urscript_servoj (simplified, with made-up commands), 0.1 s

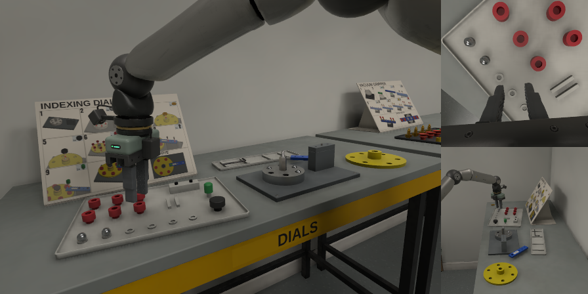R joints 36 53 -17 59 15 63 -11, 542 -483 75, 8 -7 -99, -65 -76 0, 29. Torso joints 499. Camera 587 10 260, -42 -88 -22, -89 44 -6
servoj([0.6253, 0.9266, -0.2947, 1.0317, 0.2705, 1.1060, -0.1915])
rq_move(188)
set_torso([0.499])

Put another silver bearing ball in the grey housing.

servoj([0.5975, 1.0274, -0.2863, 0.8604, 0.2696, 1.1542, -0.1343])
